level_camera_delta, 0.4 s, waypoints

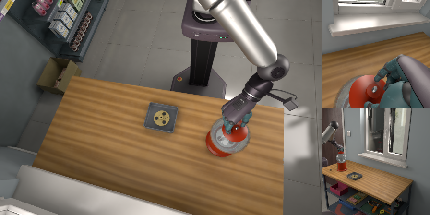R 185 636 145, 14 94 -30, -90 0 -44, 26, tips 15 18 125, 15 76 126, 7 44 72, -10 41 63, -22 41 55. Base. Camera 939, -13 93 35, 99 14 0

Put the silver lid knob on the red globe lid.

R501492500500500500499t500500500i500501500m499499502r500500502l501498504
